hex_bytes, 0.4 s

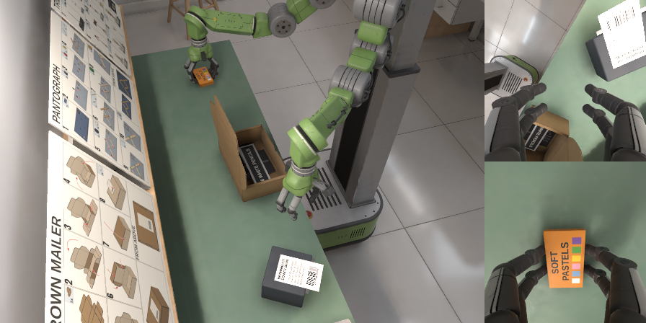R -173 1104 1407, 0 100 0, 93 0 38, 56, tips 19 -36 147, 18 36 147, -18 38 147, -18 -37 147. L 136 966 681, 0 100 0, -68 0 -73, 59, tips 18 37 146, 18 -37 146, -18 -37 147, -18 37 147. Base. Camera 1919, -1 76 65, 100 1 0

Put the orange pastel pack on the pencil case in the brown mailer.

8028057E3800800800B3E8008AD7D88007017BD8006EB7BB8009127BC80080080080080080087B800800800800800800800800800800800800800800800
